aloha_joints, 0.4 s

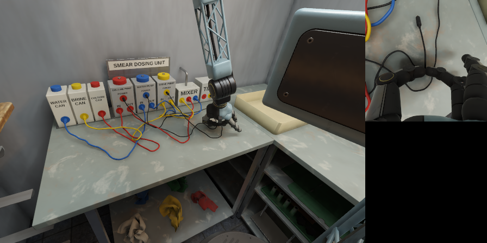R joints 4 75 -13 121 17 -30 113, 504 -244 837, 18 -39 -90, -73 -67 15, 0, tips 0 -13 158, 30 94 177, 0 7 161, -30 106 171. Torso joints 801. Camera 119 391 1332, 59 -58 -56, -67 -74 7
[0.073, 1.306, -0.236, 2.115, 0.300, -0.523, 1.975, 0.00, 0.000, -0.013, 0.158, 0.030, 0.094, 0.177, 0.000, 0.007, 0.161, -0.030, 0.106, 0.171, 0.801]

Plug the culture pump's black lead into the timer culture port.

[0.016, 1.362, -0.222, 2.129, 0.406, -0.575, 2.006, 0.00, 0.000, -0.009, 0.156, 0.030, 0.095, 0.176, 0.000, 0.000, 0.157, -0.030, 0.108, 0.170, 0.801]
